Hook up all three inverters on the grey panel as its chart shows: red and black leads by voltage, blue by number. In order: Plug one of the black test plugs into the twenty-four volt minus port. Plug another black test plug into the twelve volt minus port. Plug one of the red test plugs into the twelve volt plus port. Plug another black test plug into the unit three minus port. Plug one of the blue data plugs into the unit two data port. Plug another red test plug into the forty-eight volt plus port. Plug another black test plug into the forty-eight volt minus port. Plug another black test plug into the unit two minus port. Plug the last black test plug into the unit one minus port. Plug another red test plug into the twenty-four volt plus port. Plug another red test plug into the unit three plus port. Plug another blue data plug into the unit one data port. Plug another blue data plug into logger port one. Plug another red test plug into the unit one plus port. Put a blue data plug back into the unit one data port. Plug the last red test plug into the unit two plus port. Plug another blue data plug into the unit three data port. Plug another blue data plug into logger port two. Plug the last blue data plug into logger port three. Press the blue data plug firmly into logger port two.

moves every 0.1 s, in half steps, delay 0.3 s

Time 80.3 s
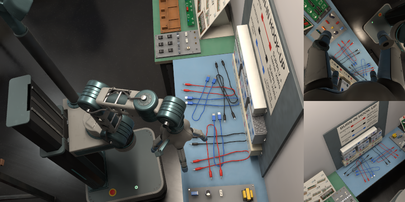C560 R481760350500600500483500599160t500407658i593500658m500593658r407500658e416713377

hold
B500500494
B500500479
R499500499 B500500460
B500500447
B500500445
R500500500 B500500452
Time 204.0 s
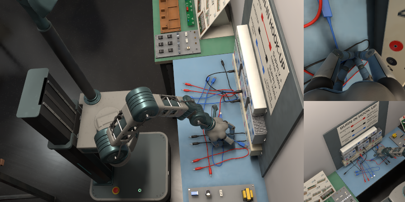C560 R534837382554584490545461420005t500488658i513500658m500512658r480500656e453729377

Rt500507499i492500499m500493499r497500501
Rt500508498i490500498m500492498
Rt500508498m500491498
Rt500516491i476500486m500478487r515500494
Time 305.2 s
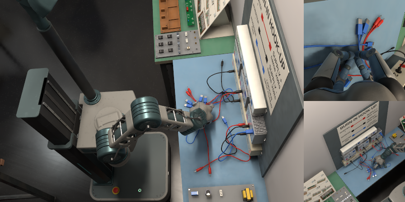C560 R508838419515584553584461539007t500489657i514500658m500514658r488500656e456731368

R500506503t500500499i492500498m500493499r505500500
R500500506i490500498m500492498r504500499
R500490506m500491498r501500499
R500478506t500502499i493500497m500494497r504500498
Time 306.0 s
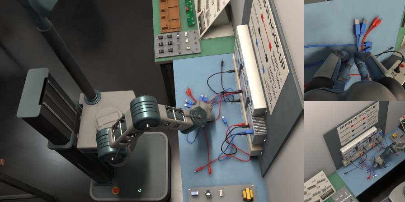C560 R508835420515584553584461539004t500488658i510500661m500511660r489500658e454728368

hold
Ri454500457
Rt500526481i457500460m500456461r541500464
R502500507497500500500t500522483i461500465m500461465r536500469
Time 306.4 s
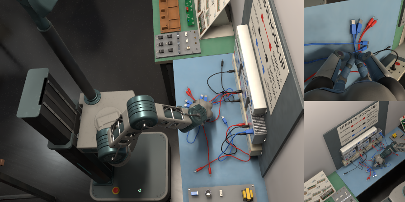C560 R508833420514584553584461539000t500491656i508500659m500509659r492500657e453728368

R505496518494498500500t500509492i480500482m500480482r518500485
R509494532490494502500t500492499i505500495m500505495r495500497
R510492542489492503500t500486502i515500499m500514499r485500501
R514492548486492503500m500513501
R512490549485492502500i510500502r490500502
R512490552485492502500t500498501m500504501
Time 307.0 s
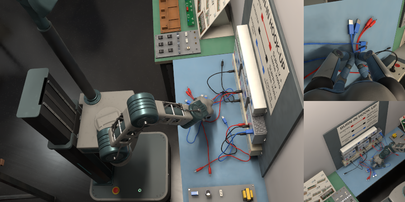C560 R509832425512586549583464543005t500487654i511500656m500512656r489500655e455727373

R512490549486492503500m500501500
R510498542489492503500t500501500i500500501m500499500r501500500
R508508529492494500500i499500500
R504516517494498500500t500501500
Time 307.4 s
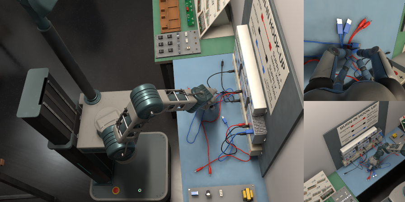C560 R512830435508591540581471551027t500477657i522500657m500523657r477500657e459727381

R500518506
R500518500500500500500t500501500i499500500m500499500r501500500
R500518497
R500514500t500498500i502500500m500502500r497500500
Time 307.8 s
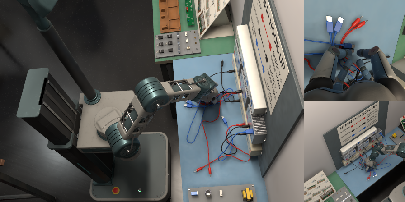C560 R513832440505593535580475555025t500478657i522500658m500522657r478500657e462729386

R497508503t500497500i503500500m500503500r497500500
R495502506t500492501i507500500m500507500r493500500
R495500506t500491501
R495498506t500487501i508500500m500508500r492500500
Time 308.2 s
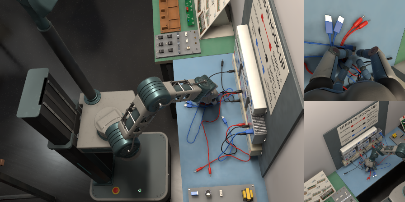C560 R513835440505593535580475555024t500479657i522500658m500522657r478500657e463730386

R493496507t500489500
R495496506t500490500
hold
R499494501t500501500i495500499m500496499r504500499
